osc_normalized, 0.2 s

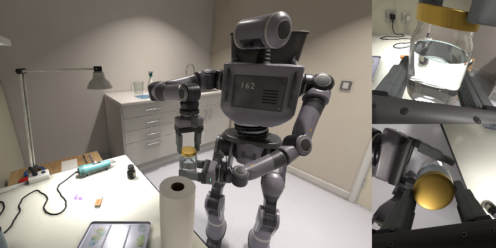R 459 -210 242, 0 1 -100, 67 -74 -1, 61. L 462 -221 155, 11 -99 -2, -99 -11 0, 70. Camera 1073 12 566, -88 -34 -33, -37 93 3

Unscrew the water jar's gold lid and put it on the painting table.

[0.005, -0.007, 0.008, 0.010, -0.013, 0.615, -0.09, 0.000, 0.000, 0.000, 0.000, 0.000, 0.000, -0.27]
